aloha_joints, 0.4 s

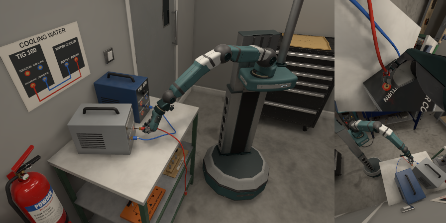R joints 68 69 56 12 -88, 318 -744 931, -37 -71 -60, 90 -10 -43, 4, tips 16 34 124, 16 60 125, 7 45 63. Torso joints 720. Base. Camera 1254 -654 1725, -81 4 -59, 7 100 -3
[1.195, 1.205, 0.983, 0.212, -1.538, 0.04, 0.016, 0.034, 0.124, 0.016, 0.060, 0.125, 0.007, 0.045, 0.063, 0.720, 0.000, 0.000, 0.000]

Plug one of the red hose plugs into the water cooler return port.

[1.195, 1.204, 0.983, 0.212, -1.539, 0.00, 0.018, 0.070, 0.106, 0.023, 0.024, 0.105, 0.006, 0.044, 0.063, 0.720, 0.000, 0.000, 0.000]
